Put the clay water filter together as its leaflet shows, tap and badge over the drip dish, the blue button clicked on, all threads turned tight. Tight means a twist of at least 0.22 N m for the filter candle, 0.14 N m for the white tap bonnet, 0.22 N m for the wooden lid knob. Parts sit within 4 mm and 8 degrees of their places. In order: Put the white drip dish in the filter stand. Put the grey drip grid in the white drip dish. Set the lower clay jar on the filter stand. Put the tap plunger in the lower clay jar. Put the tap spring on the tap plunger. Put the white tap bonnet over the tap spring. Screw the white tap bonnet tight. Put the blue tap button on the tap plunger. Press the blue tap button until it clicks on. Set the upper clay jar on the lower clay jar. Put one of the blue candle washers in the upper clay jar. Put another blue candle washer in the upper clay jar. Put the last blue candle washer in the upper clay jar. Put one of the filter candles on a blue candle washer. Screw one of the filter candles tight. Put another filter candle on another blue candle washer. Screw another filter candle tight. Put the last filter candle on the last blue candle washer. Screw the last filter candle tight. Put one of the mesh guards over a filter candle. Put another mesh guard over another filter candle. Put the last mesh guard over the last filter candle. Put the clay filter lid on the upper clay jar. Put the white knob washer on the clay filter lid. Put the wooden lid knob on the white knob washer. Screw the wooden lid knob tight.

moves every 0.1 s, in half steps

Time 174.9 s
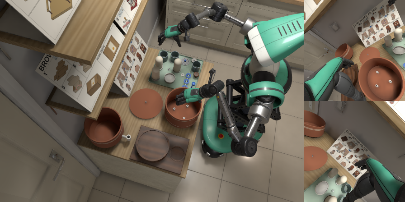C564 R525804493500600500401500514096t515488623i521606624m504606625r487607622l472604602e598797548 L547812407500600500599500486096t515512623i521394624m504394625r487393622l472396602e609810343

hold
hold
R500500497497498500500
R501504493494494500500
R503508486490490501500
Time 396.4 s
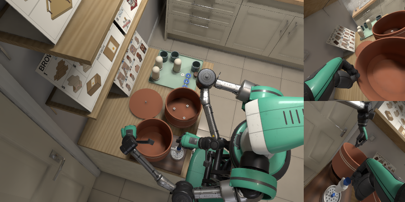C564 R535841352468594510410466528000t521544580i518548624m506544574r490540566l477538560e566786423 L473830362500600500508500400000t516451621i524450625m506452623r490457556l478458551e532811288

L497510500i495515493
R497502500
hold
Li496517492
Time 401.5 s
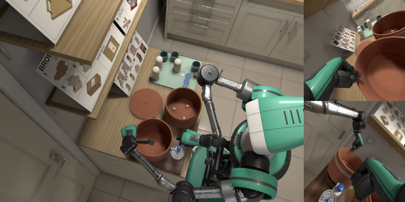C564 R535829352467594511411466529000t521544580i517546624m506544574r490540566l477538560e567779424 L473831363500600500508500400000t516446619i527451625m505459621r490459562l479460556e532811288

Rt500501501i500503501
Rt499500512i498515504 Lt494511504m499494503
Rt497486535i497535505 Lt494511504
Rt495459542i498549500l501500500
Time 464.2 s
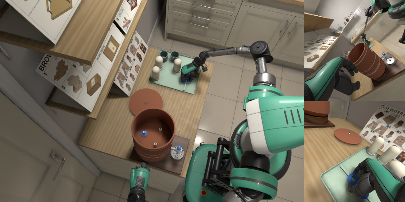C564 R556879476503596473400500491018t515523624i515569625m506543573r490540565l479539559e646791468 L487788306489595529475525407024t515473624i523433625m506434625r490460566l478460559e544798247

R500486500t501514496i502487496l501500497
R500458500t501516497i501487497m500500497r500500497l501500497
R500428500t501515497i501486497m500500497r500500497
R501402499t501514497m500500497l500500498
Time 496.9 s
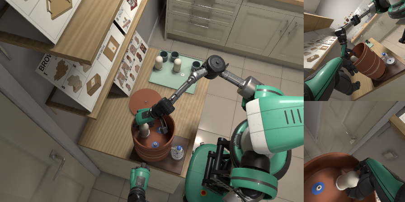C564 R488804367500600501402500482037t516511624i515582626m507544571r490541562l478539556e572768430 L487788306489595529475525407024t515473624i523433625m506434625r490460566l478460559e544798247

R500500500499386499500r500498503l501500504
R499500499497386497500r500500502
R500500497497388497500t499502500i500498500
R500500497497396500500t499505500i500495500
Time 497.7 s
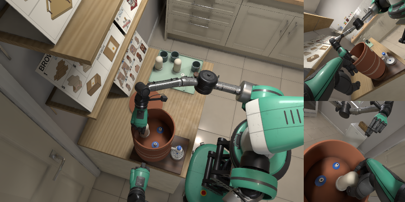C564 R488804367500600500486500401031t516514624i515577626m507543574r490540566l479539560e564778415 L487788305489595529475525407024t515473624i523433625m506434625r490460566l478460559e544798247

R500500503501558501500t500511499i501490498m500500497r500500497l500500497
R500500503500586500500t501517498i502484497
R500500503499602501500m500500497r500500497l501500497e537482576
R501500501500610503500t502516498i502483497m500500497r500500497l501501498
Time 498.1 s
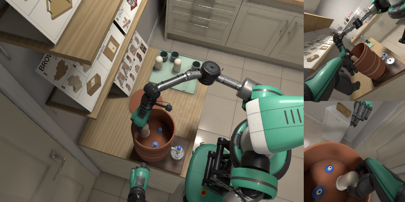C564 R487804367500600501438501422028t515516624i516576625m507543571r490540563l479539557e570777429 L487788306489595529475525407024t515473624i523433625m506434625r490460566l478460559e544798247

R501500501500612503500i501483497m500500497l501501498
R500500500499612501500m500500497r500500497l500500498
R501500501499612501500m500500497l500500498e499446470
R501498501501614501500m500500497r500500497l500500498
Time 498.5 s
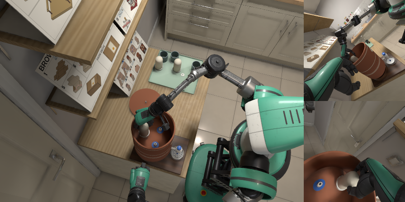C564 R488805367500600499401500488028t515517624i515576626m507543567r491540560l479540554e573767430 L487788306489595529475525407024t515473624i523433625m506434625r490460566l478460559e543798247

R499498501501614501500e480454424
R499498501501614501500m500501497r499501498l500501498
R501498501501612501500
R500496500503606500500
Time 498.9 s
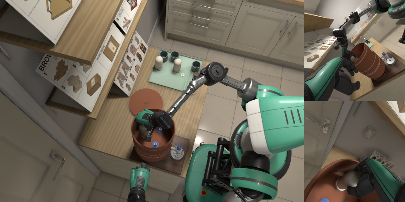C564 R487805367500600499422500562028t516517625i515576626m507544563r490541557l479541552e568761413 L487788305489595529475525407024t515473624i523433625m506434625r490460566l478460559e544798247

R500496500503596500500t501514497i501485497m500501499r500501499e474524390
R503498500501568501500t501507499i501493499
R503498500501534501500t501500500i500501500m500500501r500500501
R501496501501486501500t500499500i500501500m500499501r500499501
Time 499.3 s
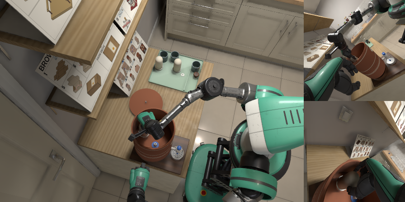C564 R487805367500600500460500592030t515516624i515577626m507545563r490541557l479541552e565765398 L487788305489595529475525407024t515473624i523433625m506434625r490460566l478460559e543798247

R501498501501442499500t501498500i500502500
R501500501500410500500t500498500i500502500
R501500501499396499500t500496500i500503500e527494612
R500500500499390499500i500504500m500499505r500500502l500500503
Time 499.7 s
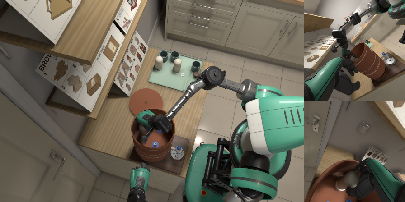C564 R488805367500600500419500559034t515513625i515579626m507544564r490540558l479541552e567764415 L487788306489595529475525407024t515473624i523433625m506434625r490460566l478460559e544798247

R500500500499386499500t500498500m500499507r500501505l500499503
R501502499499386499500i500501500m500499507
R500502500499386499500t500501500m500500505r500500503l501498503e517542559
R500502500499386499500m500501504r500500502l501499503
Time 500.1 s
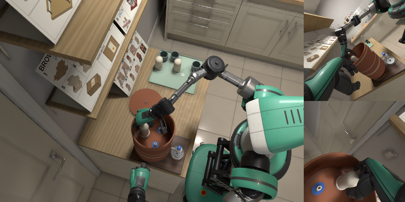C564 R488804367500600501400500494036t515511625i515582626m507543571r490541562l478540555e572770430 L487788306489595529475525407024t515473624i523433625m506434625r490460566l478460559e544798247

R500500500497388500500r500500502l501499503
R499500499497388500500r500500502l500500502
R499500499499388499500t500501500i500499500r500499503l500500502
R500500497499394499500t500505500i500495500r500499502l500500502
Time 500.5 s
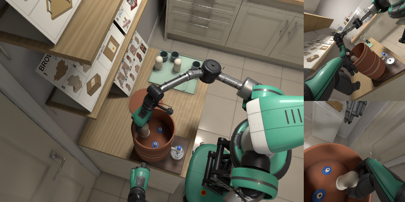C564 R488804367500600501434501425036t515512625i515582626m507544574r490541565l479539558e569778428 L487788306489595529475525407024t515473624i523433625m506434625r490460566l478460559e544797247

R500500497499404499500
R501500499499432501500i500495500
R501498499499466501500t499500500i500498500
Rt499507499i501493499m500500499r500500499l500500499
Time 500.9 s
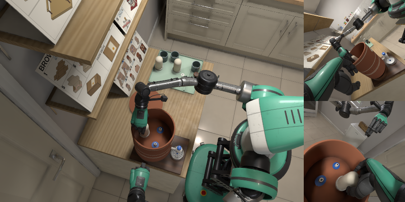C564 R488805367500600500487500401031t516514625i515577626m507544574r490540566l479539560e564778415 L487788305489595529475525407024t515473624i523433625m506434625r490460566l478460559e544797247

Rt500513498i502488498m500500497r500500497l500500497
Rt500517497i502485497l501500497
Rm500500497r500500497
R500500500503508500500t500517497i501483497m500500497r500500497l501501497
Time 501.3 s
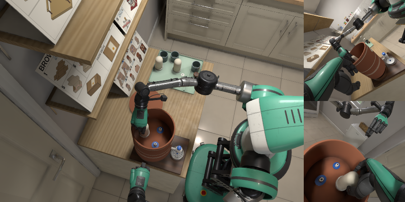C564 R488805367500600500487500401028t516516624i516575625m507544571r490540563l479539557e564778414 L487788306489595529475525407024t515473624i523433625m506434625r490460566l478460559e544797247

R499500501501538501500m500500497r500500497e513502552
R500500503500572500500m500500497r500500497l500500498
R500500503500596500500i501485497m500500497r500500497l500500498
R500500503500608500500
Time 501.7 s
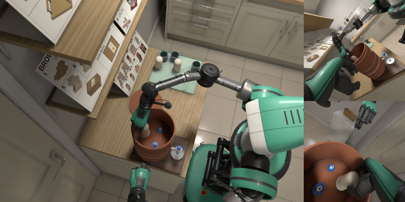C564 R487805367500600501448501415028t516516624i515575625m507544567r491540560l479539554e568778427 L487788305489595529475525407024t515473624i523433625m506434625r490460566l478460559e543798247

R500500503500612503500m500500497r500501498l500501498e530456544
R500500503500612503500
R500500503501612501500
R500500503500614500500i502483497m500501498r499501499l500501499
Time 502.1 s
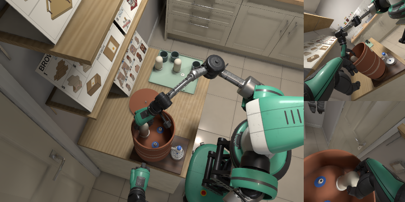C564 R487805367500600500406500467028t516517624i515576625m507544564r491541558l479540552e572769431 L487788305489595529475525407024t515473624i523433625m506434625r490460566l478460559e544798247

R500498503500614500500e483456438
R500498503500612503500
R501498501501612501500r500501499
R501498501501610501500e470492391
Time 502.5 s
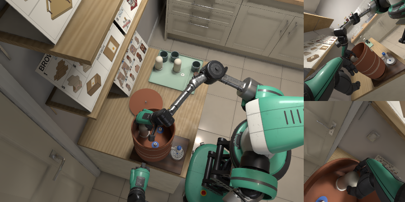C564 R487805367500600500415500552029t516517624i516575626m507545563r490541557l478541551e568763417 L487788305489595529475525407024t515473624i523433625m506434625r490460566l478460559e544798247

R501498501500602500500
R501496501501588501500t500511499i500488498
R503496500500554500500t500504500i500497500
R503498500500514500500t501500500i500501500
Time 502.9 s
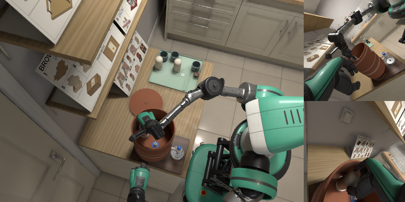C564 R487805367500600500459500591030t515516624i515576626m507545563r490542556l478541551e565765398 L487788305489595529475525407024t515473624i523433625m506434625r490460566l478460559e544798247

R501498501500466500500t501499500i501501500e509488542
R503498503500428500500t501498500i501502500
R503500503500404500500t500498500
R501500501499392499500t499496500i500504500e527498609
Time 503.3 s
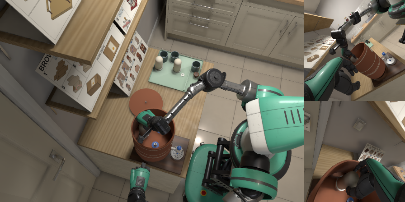C564 R488805367500600500427500568033t517514625i516578626m507545563r490542556l478541551e567763411 L487788305489595529475525407024t515473624i523433625m506434625r490460566l478460559e544798247

R500502500500388497500t499497500m500500501r500499501l500500501
R500500497499386499500t499499500i499503500m500499505r500500503l500500503
R500502497499386499500m500499506r500499504l500499503
R500500500497386500500m500500506l501497504e514546554
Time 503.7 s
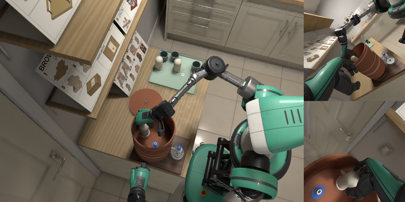C564 R488805367501600501400501496036t516511625i516582626m507544567r490541559l478541554e572767429 L487788306489595529475525407024t515473624i523433625m506434625r490460566l478460559e544798247

R500500500497386500500t499500500m500500506r500499505l501498503
R500500500497386500500m500499505l501499503
R499500499497386500500r500500504
R499500499499390499500t500503500i500498500m499500502r500500503l500500503
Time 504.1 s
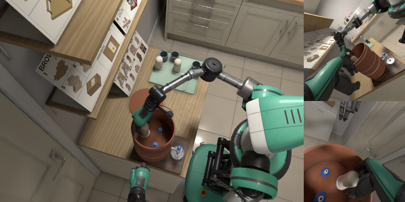C564 R488805367500600501433501426036t515511625i515582626m507543573r490540564l479539557e570777430 L487788306489595529475525407024t515473624i523433625m506434625r490460566l478460559e544798247

R499500499500398500500t500505500i500496500
R501498499499412501500m500500501
R501498499499448501500t500504500i500495500
R501498499500488500500t500499500i500494500
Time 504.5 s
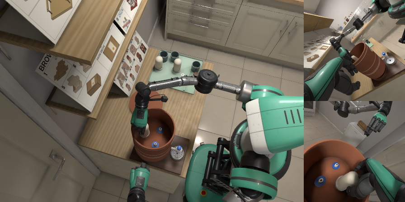C564 R487805367500600500485500401031t516515625i515578626m506543574r490540566l479539560e564778415 L487788305489595529475525407024t515473624i523433625m506434625r490460566l478460559e544798247

R500500503501532501500t500504499i500496499m500500499e513498544
R500502503501566501500t500511498i501492498m500500497r500500497l500501498
R501500504500592500500t501518497i501487497l501500497
R500498503500606500500i501485498m500500497r500500497l501500497
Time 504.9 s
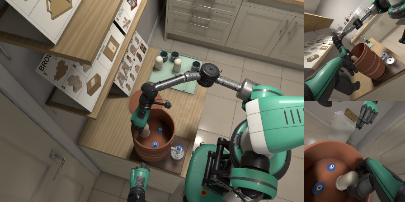C564 R487805367500600501449501414028t515517624i516576625m506543572r490540564l479539558e568778427 L487788306489595529475525407024t515473624i523433625m506434625r490460566l478460559e544798247

R500500500499612501500t502516498i501483497m500500497r500500497l501501497e531458545
R500498500500612503500m500500497r500500497l501500498
R501498501500612503500m500500497r500500497l500500498
R500498500499614501500m500500497r500500497l500500498
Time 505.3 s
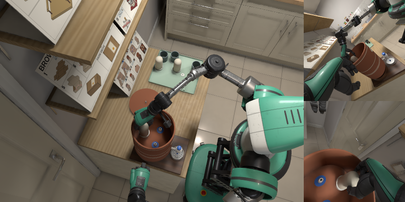C564 R487805367500600501406500465028t515517624i515576625m506543569r490540561l479540555e573769431 L487788305489595529475525407024t515473624i523433625m506434625r490460566l478460559e544798247

R500498500499614501500e484454439
R500498500500612500500m500500497r500501497l500501498
R501498501501612501500
R500496500501612501500
